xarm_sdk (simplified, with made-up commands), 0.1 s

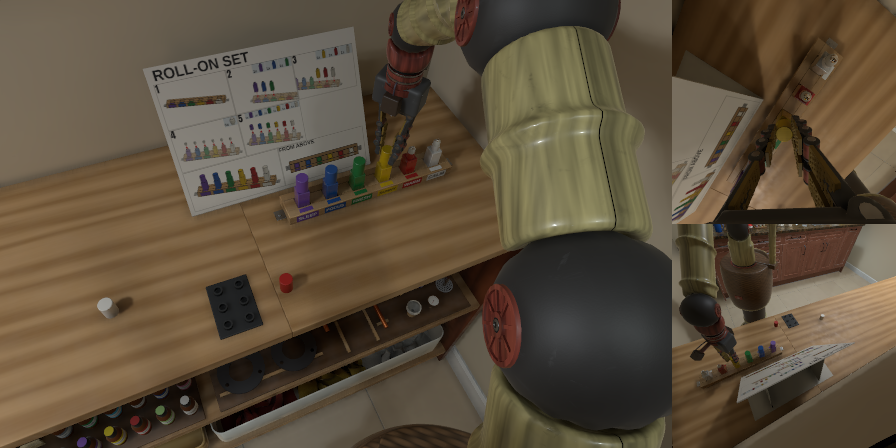R 695 253 114, 0 0 -100, -19 -98 0, 23. Base. Camera 11 172 796, 55 14 -82, 33 -94 6
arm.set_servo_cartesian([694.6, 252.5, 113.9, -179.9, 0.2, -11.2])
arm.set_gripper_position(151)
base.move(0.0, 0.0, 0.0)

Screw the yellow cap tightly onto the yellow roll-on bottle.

arm.set_servo_cartesian([693.8, 252.4, 106.7, -179.8, 0.2, -11.3])
arm.set_gripper_position(93)
base.move(0.1, 0.0, 0.0)
